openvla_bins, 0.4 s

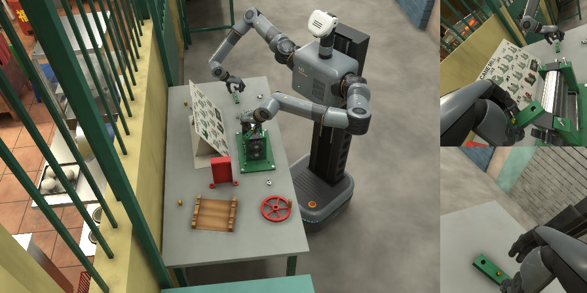R 92 -338 2341, 9 68 73, 97 -24 10, 40, tips 17 19 123, 26 75 125, 6 75 124, -13 40 67. L 149 -79 1819, 8 68 73, 76 44 -49, 18, tips 17 -28 123, 25 -63 125, 6 -62 124, -13 -42 57. Base. Camera 1547, -9 -68 -73

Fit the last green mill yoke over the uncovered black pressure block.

128 131 138 128 132 134 106 128 128 128 128 128 128 128 128 128 128 128 128 134 121 138 133 166 169 8 128 128 128 128 128 128 128 128 128 128 128 128 128 128 128
